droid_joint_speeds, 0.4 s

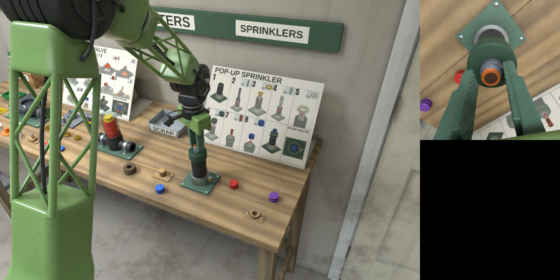R joints -6 21 116 0 43 29, 694 66 152, 0 0 -100, 39 92 0, 30. Torso joints 547. Base. Camera 23 -413 799, 67 43 -60, 50 -86 -6

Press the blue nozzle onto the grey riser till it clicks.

[-0.17, -0.09, 0.15, 0.00, -0.05, 0.17, 0.53, -0.001, 0.000, 0.000, 0.000]
